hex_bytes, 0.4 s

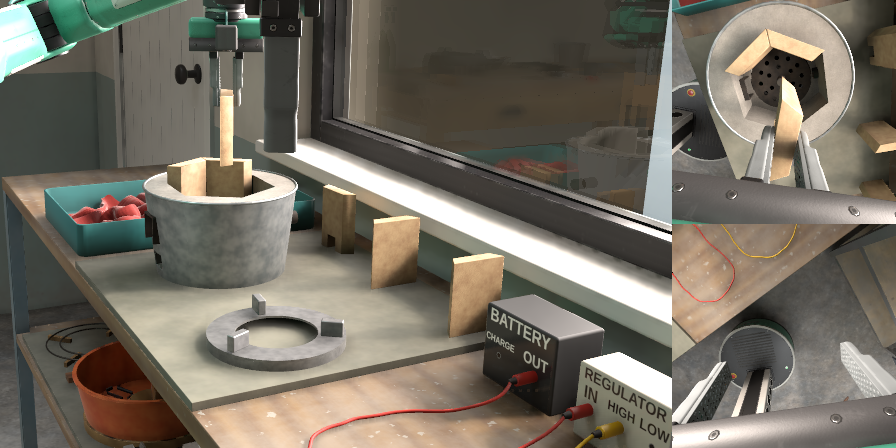R -37 108 639, 0 100 0, 7 0 -100, 110. L -163 212 1420, 0 100 0, 99 0 12, 19. Base. Camera 507, 1 28 96, 100 -3 0

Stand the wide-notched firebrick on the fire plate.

8008008008008008000007CA5948057F18044BFFED800800800
